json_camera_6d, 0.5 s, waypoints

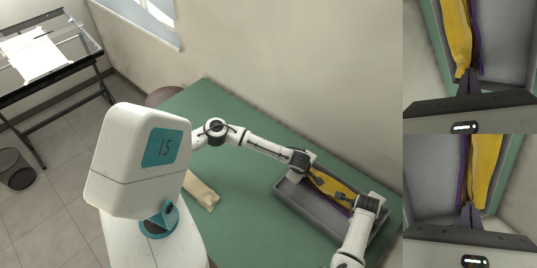R 616 306 963, 50 36 79, 60 -80 -2, 3. L 437 169 1097, 41 30 86, -61 80 1, 3. Base. Camera 1025, -7 -65 -76
{"right": {"position": [0.616, 0.306, 0.963], "rotation": [-0.626, -0.486, 0.610, 0.602, -0.798, -0.018], "gripper": 0.003}, "left": {"position": [0.437, 0.169, 1.097], "rotation": [0.680, 0.526, -0.510, -0.605, 0.796, 0.015], "gripper": 0.003}, "base": [0.000, 0.000, 0.000]}

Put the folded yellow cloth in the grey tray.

{"right": {"position": [0.607, 0.316, 0.963], "rotation": [-0.628, -0.482, 0.611, 0.615, -0.788, 0.009], "gripper": 0.004}, "left": {"position": [0.429, 0.179, 1.097], "rotation": [0.680, 0.529, -0.508, -0.616, 0.788, -0.004], "gripper": 0.003}, "base": [0.000, 0.000, 0.000]}
